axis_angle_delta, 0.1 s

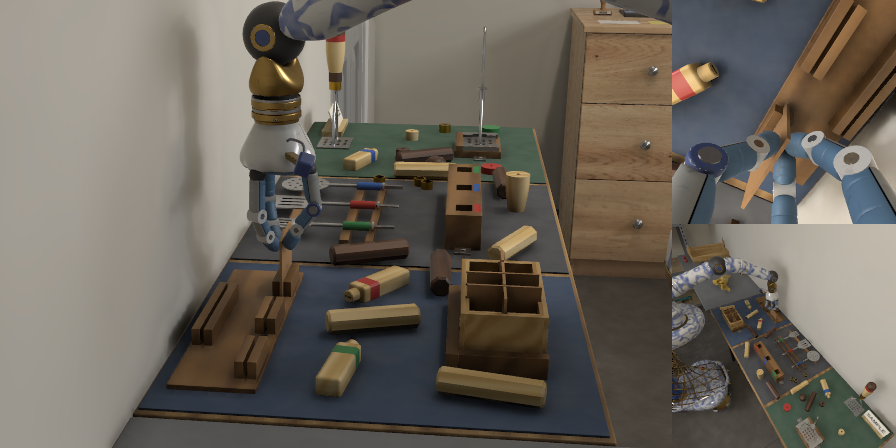R 676 -85 83, -1 0 -100, 100 1 -1, 5, tips 0 -12 147, 8 5 147, -8 5 147. Base. Camera 455 1135 512, 12 -94 -32, -99 -12 0

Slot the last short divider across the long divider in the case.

position: 0.0 0.0 1.0; rotation: 0.21 -0.49 0.85 0.2; gripper: 0.0; thumb: 0.0 1.0 -0.4; index: -0.7 -0.5 -0.5; middle: 1.0 -0.7 -0.6
base: 0.0 0.0 0.0
